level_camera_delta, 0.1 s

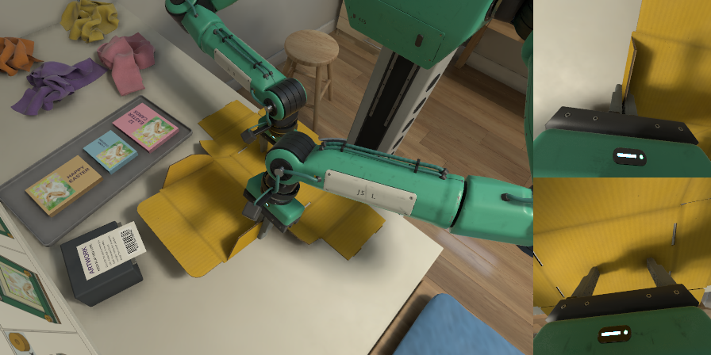R 62 695 525, 0 100 0, -70 0 72, 90. L 19 637 291, -21 95 -21, -69 0 72, 2. Base. Camera 710, 4 83 55, 100 -5 0

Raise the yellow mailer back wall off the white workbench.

R500511500500500500501 L513481515496500506498 B500500500
